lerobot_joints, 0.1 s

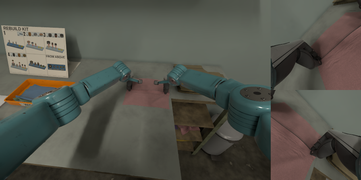R joints 85 4 -106 36 -114 41 -129, 704 -100 16, 0 0 -100, 100 0 0, 0, tips 15 33 125, 20 46 124, 5 45 125. L joints 73 6 -68 39 37 -51 41, 703 110 15, 0 0 -100, -100 0 0, 0, tips 16 -33 124, 21 -46 124, 4 -45 124. Torso joints 282. Base. Head 7 45. Camera 158 10 540, 71 9 -70, 12 -99 0
{"right_j1.pos": 85.4, "right_j2.pos": 4.0, "right_j3.pos": -105.9, "right_j4.pos": 36.4, "right_j5.pos": -114.1, "right_j6.pos": 41.5, "right_j7.pos": -129.3, "right_grip.pos": 0, "right_thumb_x.pos": 15.2, "right_thumb_y.pos": 33.5, "right_thumb_z.pos": 124.9, "right_index_x.pos": 20.5, "right_index_y.pos": 45.7, "right_index_z.pos": 124.1, "right_middle_x.pos": 4.5, "right_middle_y.pos": 45.0, "right_middle_z.pos": 124.7, "left_j1.pos": 73.4, "left_j2.pos": 5.7, "left_j3.pos": -68.2, "left_j4.pos": 39.1, "left_j5.pos": 36.9, "left_j6.pos": -51.4, "left_j7.pos": 40.5, "left_grip.pos": 0, "left_thumb_x.pos": 15.7, "left_thumb_y.pos": -33.0, "left_thumb_z.pos": 124.1, "left_index_x.pos": 21.4, "left_index_y.pos": -46.1, "left_index_z.pos": 124.2, "left_middle_x.pos": 3.9, "left_middle_y.pos": -45.4, "left_middle_z.pos": 123.8, "t1.pos": 282.2, "forward.pos": 0.0, "left.pos": 0.0, "turn_left.pos": 0.0, "pan.pos": 6.9, "tilt.pos": 44.6}

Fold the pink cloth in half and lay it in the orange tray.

{"right_j1.pos": 85.6, "right_j2.pos": 4.2, "right_j3.pos": -105.9, "right_j4.pos": 36.7, "right_j5.pos": -114.2, "right_j6.pos": 41.6, "right_j7.pos": -129.3, "right_grip.pos": 0, "right_thumb_x.pos": 16.4, "right_thumb_y.pos": 46.2, "right_thumb_z.pos": 121.3, "right_index_x.pos": 20.3, "right_index_y.pos": 40.6, "right_index_z.pos": 121.8, "right_middle_x.pos": 4.9, "right_middle_y.pos": 43.0, "right_middle_z.pos": 123.7, "left_j1.pos": 73.6, "left_j2.pos": 5.9, "left_j3.pos": -68.2, "left_j4.pos": 39.6, "left_j5.pos": 36.8, "left_j6.pos": -52.0, "left_j7.pos": 40.6, "left_grip.pos": 0, "left_thumb_x.pos": 15.7, "left_thumb_y.pos": -42.5, "left_thumb_z.pos": 121.2, "left_index_x.pos": 19.7, "left_index_y.pos": -40.1, "left_index_z.pos": 121.4, "left_middle_x.pos": 4.0, "left_middle_y.pos": -45.0, "left_middle_z.pos": 123.7, "t1.pos": 282.0, "forward.pos": 0.0, "left.pos": 0.2, "turn_left.pos": 0.0, "pan.pos": 7.1, "tilt.pos": 44.6}
